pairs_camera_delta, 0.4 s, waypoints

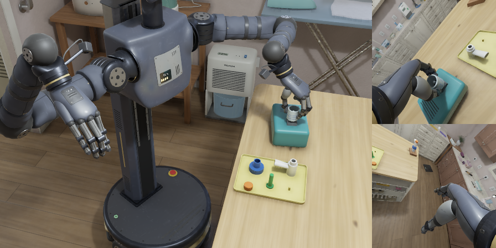R -225 30 953, 1 78 62, 73 42 -53, 96, tips 15 -12 123, 21 106 124, 4 106 125, -13 107 122, -28 104 102. L 367 -40 1399, 2 78 62, -83 -34 45, 31, tips 15 -24 124, 24 -69 125, 6 -70 125, -10 -42 56, -22 -42 51. Base. Camera 966, -1 -78 -62

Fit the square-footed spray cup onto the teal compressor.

R: position x=+0 y=+0 z=+0 | L: position x=+0 y=+6 z=+5 rotation rx=+0.1 ry=-0.5 rz=+0.4 grip=-16 thumb thumb_x=+5 thumb_y=-43 thumb_z=-20 index index_x=-3 index_y=+23 index_z=-8 middle middle_x=-1 middle_y=+23 middle_z=-10 ring ring_x=-1 ring_y=-1 ring_z=+0 little little_x=+1 little_y=+0 little_z=+0 | base forward=+0 left=+0 turn_left=+0.0
